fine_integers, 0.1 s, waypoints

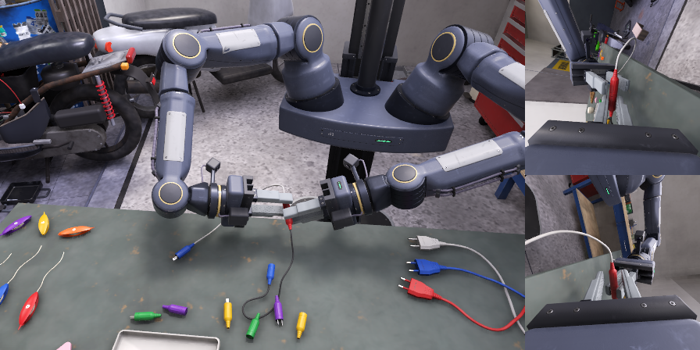R 501 -145 78, -35 92 -20, 8 24 97, 32. L 526 -126 75, 27 -91 -31, -26 25 -93, 13. Camera 1035 -61 597, -75 -18 -63, -24 97 0
50063,-14548,7806,2195,-21910,-17412,3215,52554,-12591,7509,-5738,24326,-18021,1296

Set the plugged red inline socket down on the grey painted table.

50222,-15056,8023,2199,-21853,-17477,3215,52527,-12611,7499,-5691,24298,-18119,0
